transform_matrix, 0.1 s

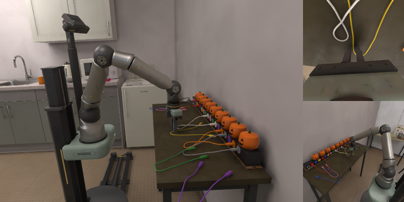R 514 -118 12, 0 0 -100, 25 -97 0, 15. Base. Camera 402 -1018 418, 0 97 -26, 100 -1 -5
matrix: 0.967 0.255 -0.002 0.514 0.255 -0.967 -0.001 -0.118 -0.002 0.001 -1.000 0.012; gripper: 0.015
base: 0.000 0.000 0.000

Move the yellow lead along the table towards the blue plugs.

matrix: 0.967 0.255 -0.001 0.514 0.255 -0.967 -0.002 -0.118 -0.001 0.001 -1.000 0.012; gripper: 0.000
